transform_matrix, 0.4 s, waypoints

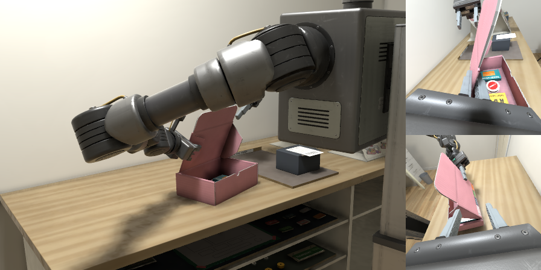R 583 -189 227, 0 84 -54, 100 3 4, 56. L 544 28 159, 20 -93 -31, -90 -5 -43, 9. Base. Camera -383 914 492, 69 -69 -23, -71 -70 -3
right matrix: -0.052 0.999 -0.003 0.583 0.542 0.030 0.840 -0.189 0.839 0.042 -0.542 0.227; gripper: 0.056
left matrix: -0.381 -0.903 0.198 0.544 -0.360 -0.052 -0.932 0.028 0.852 -0.426 -0.305 0.159; gripper: 0.009
base: 0.000 0.000 0.000

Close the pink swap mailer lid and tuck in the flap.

right matrix: -0.109 0.992 0.065 0.532 0.717 0.034 0.696 -0.079 0.688 0.122 -0.715 0.263
left matrix: -0.634 -0.717 0.289 0.518 -0.374 -0.042 -0.926 0.028 0.677 -0.696 -0.241 0.141; gripper: 0.000
base: 0.000 0.000 0.001
